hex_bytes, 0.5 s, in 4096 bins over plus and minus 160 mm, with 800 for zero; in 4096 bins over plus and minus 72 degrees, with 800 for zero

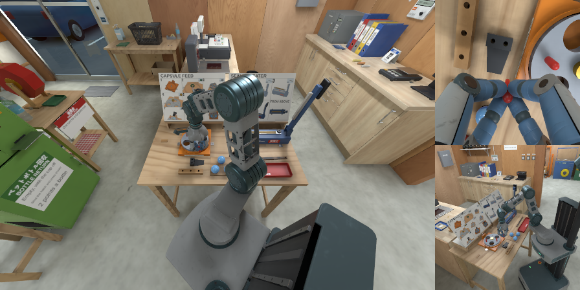R -102 623 508, 0 100 -1, 52 1 86, 8, tips 0 -14 157, 14 0 157, 0 13 158, -12 0 158. Base. Head -52 50. Camera 742, 0 77 64, 100 0 0

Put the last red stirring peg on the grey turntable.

A77CCB7A17FF804786FFF800800800800800800800800800800800800800800800800800
